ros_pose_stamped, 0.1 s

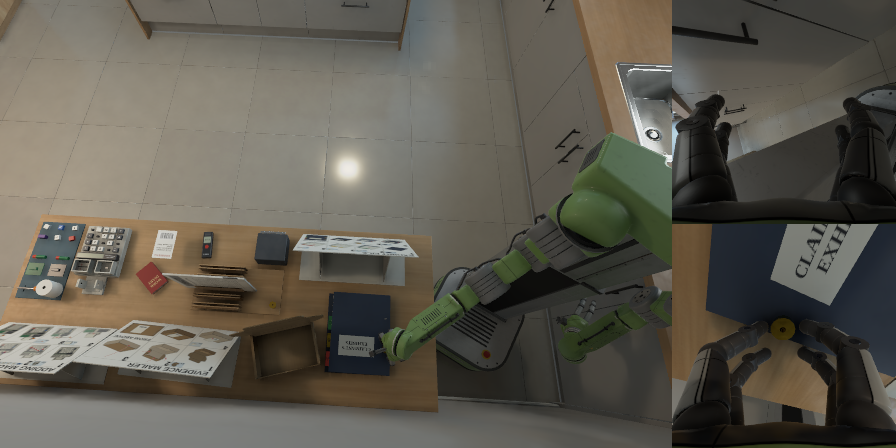R 441 -359 822, 0 0 -100, -61 -79 0, 34, tips 18 -25 147, 18 25 147, -18 24 147, -18 -24 147. L -102 225 698, -81 13 -57, 57 -2 -82, 126, tips 19 74 147, 18 -74 146, -18 -74 147, -18 74 147. Base. Camera 596 -492 2199, -31 -20 -93, -54 84 0
right_pose: {position: {x: 0.4408, y: -0.3586, z: 0.8223}, orientation: {x: -0.946, y: 0.323, z: 0.000, w: 0.001}}
right_gripper: {position: 0.0339}
right_thumb: {thumb_x: 0.0183, thumb_y: -0.0248, thumb_z: 0.1468}
right_index: {index_x: 0.0184, index_y: 0.0251, index_z: 0.1468}
right_middle: {middle_x: -0.0184, middle_y: 0.0241, middle_z: 0.1469}
right_ring: {ring_x: -0.0184, ring_y: -0.0239, ring_z: 0.1467}
left_pose: {position: {x: -0.1017, y: 0.2246, z: 0.6982}, orientation: {x: -0.654, y: -0.598, z: 0.288, w: 0.361}}
left_gripper: {position: 0.1261}
left_thumb: {thumb_x: 0.0185, thumb_y: 0.0744, thumb_z: 0.1469}
left_index: {index_x: 0.0184, index_y: -0.0743, index_z: 0.1462}
left_middle: {middle_x: -0.0184, middle_y: -0.0740, middle_z: 0.1470}
left_ring: {ring_x: -0.0184, ring_y: 0.0739, ring_z: 0.1468}
base: {forward: 0.0000, left: 0.0000, turn_left: 0.000}

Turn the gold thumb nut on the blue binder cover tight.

right_pose: {position: {x: 0.4380, y: -0.3668, z: 0.8228}, orientation: {x: -0.998, y: 0.059, z: -0.002, w: 0.001}}
right_gripper: {position: 0.0343}
right_thumb: {thumb_x: 0.0183, thumb_y: -0.0246, thumb_z: 0.1468}
right_index: {index_x: 0.0184, index_y: 0.0253, index_z: 0.1467}
right_middle: {middle_x: -0.0184, middle_y: 0.0239, middle_z: 0.1465}
right_ring: {ring_x: -0.0184, ring_y: -0.0242, ring_z: 0.1469}
left_pose: {position: {x: -0.1017, y: 0.2245, z: 0.6983}, orientation: {x: -0.655, y: -0.598, z: 0.289, w: 0.361}}
left_thumb: {thumb_x: 0.0185, thumb_y: 0.0742, thumb_z: 0.1469}
left_middle: {middle_x: -0.0184, middle_y: -0.0739, middle_z: 0.1470}
left_ring: {ring_x: -0.0184, ring_y: 0.0738, ring_z: 0.1469}
base: {forward: -0.0001, left: 0.0000, turn_left: 0.000}
